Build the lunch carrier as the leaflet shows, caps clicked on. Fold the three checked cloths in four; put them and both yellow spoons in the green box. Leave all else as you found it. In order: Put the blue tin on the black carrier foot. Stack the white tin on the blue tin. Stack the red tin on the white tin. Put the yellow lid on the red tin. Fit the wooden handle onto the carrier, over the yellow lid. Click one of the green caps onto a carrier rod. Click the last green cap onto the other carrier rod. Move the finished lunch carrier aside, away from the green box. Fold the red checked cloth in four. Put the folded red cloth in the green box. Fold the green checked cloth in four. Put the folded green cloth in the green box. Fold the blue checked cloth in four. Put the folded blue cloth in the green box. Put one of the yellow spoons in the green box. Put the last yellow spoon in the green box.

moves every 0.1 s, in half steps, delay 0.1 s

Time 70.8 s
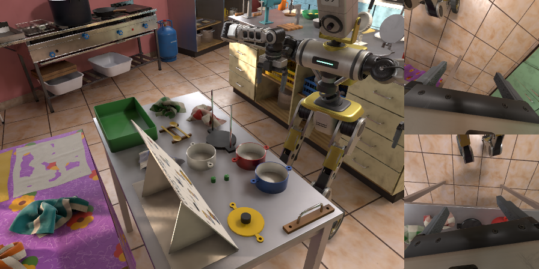C534 R570644553500600500570500428110e531600613 L671661450500600500570500428110e733606488

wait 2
R506500501501500497500
R513502501500502493500
R518502503500504486500
R525502503502506480500
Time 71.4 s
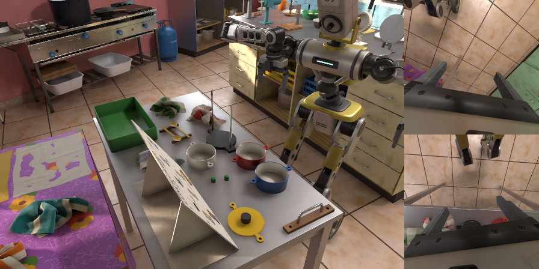C534 R572644554504600500569497428110e531600613 L671661450500600500570500428110e733606488

R534502502501506476500e499506506
R542498502504508472500e498504508
R547494504505510466500e496510509
R552490503503514460500e496514512
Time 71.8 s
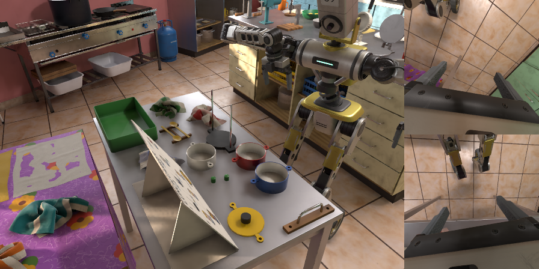C534 R580644554523597501563486424110e530602614 L671661450500600500570500428110e733606488

R558482502505516455500e495516515
R561472500507518451500e495516515
R561462495509522447500e495520515
R557450490511526441500e494524518
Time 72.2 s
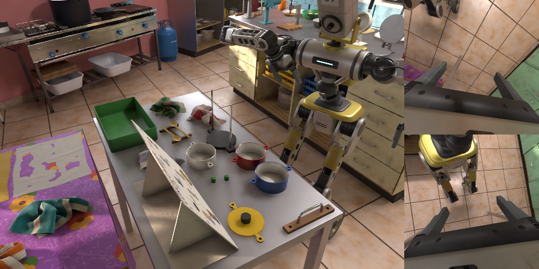C534 R593639554555583499545470416110e529605617 L671661450500600500570500428110e733606488

R553440486513530438500e497520518
R543428478515532437500e497520521
R530418469520536433500e497524521
R513410461522540430500e498526523
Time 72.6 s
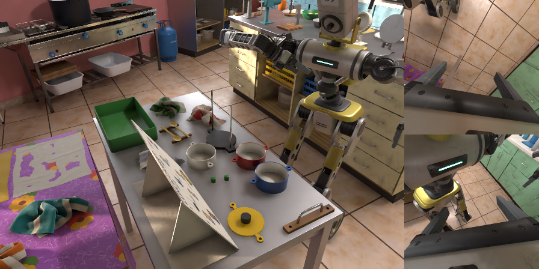C534 R603625550586550489508466406110e529609621 L671661450500600500570500428110e733606488

R494408452526542428500e499524524
R473408446529544425500e500526526
R449414437535544424500e500526526
R425424433538546422500e503522527
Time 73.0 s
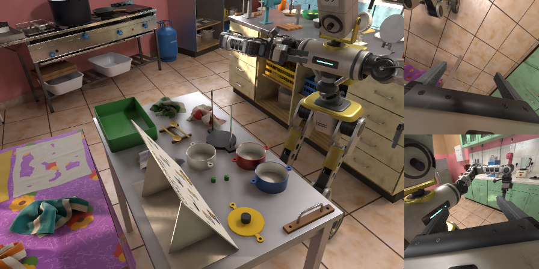C534 R600605539593504464465494407110e528615626 L671661450500600500570500428110e733606488

R404442430542546420500e503522531
R384462431546546419500e504526528
R370484435549544420500e505524527
R365510443552542418500e506520529 Le501496502
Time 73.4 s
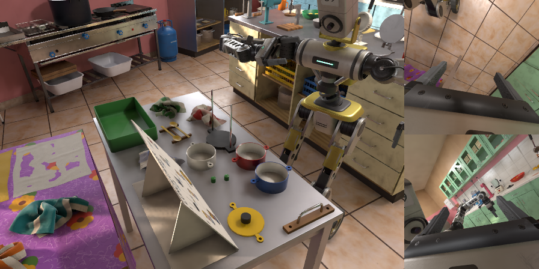C534 R578594524566471431449550430110e529619632 L671660450500600500570500428110e733606488

R366534452556540416500e505520530
R371554463558536415500e506518529
R380572478559534414500e507514526
R396582492560532415500
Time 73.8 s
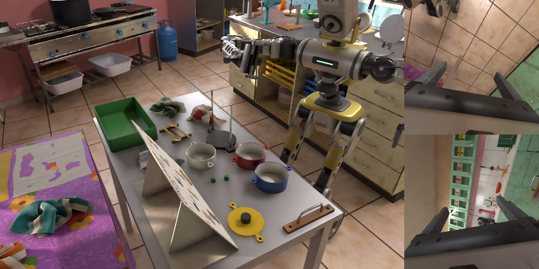C534 R549603515524477406484595472110e530623638 L671660450500600500570500428110e733605488

R420584508561528420500
R440578521557524429500
R459564533553520438500
R474554542550518448500e506496517 Le500500500
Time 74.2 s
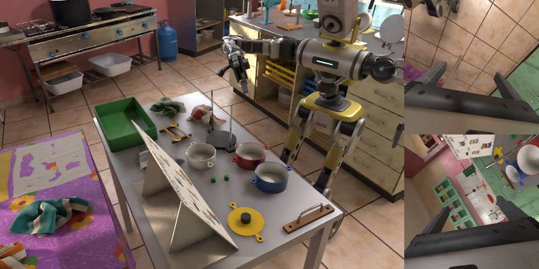C534 R533620518500513401539591513110e532624643 L671660450500600500570500428110e733606488

R486542549545516455500e507502519
R493538556545514463500e507498515
R497528563542512469500e508494516
R504522566539510471500e506494517
